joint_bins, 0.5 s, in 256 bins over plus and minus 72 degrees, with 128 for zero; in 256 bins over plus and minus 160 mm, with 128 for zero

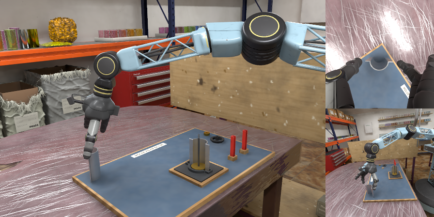R joints -12 75 45 37 -42 60 80, 973 451 142, 22 22 -95, 73 -68 2, 99, tips 0 -62 176, 30 125 157, 0 60 178, -30 123 159. Torso joints 509. Base. Camera 201 962 523, 63 -72 -29, -76 -65 -3

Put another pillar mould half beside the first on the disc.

128 130 127 129 128 125 128 117 128 137 128 128 125 131 128 113 127 128 126 129 128 128 128 128
